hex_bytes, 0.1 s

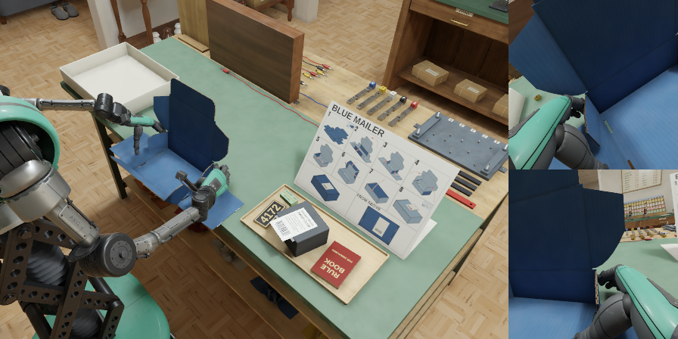R -162 1002 969, -38 62 68, 73 -25 64, 96, tips 21 -13 123, 21 100 126, 4 103 125, -12 103 122, -28 102 103. L -366 989 1115, 14 98 -17, -75 -1 -66, 96, tips 15 13 123, 22 -102 125, 4 -106 125, -12 -107 121, -28 -104 102. Base. Camera 1847, 0 71 71, 100 0 0

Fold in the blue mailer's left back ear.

7E67F081D7E87F97E51ED7FD81D80180080080080080080080080080080080080087280B8328047DF80900A8008008007FC80E804800800800800800800800800800800800800
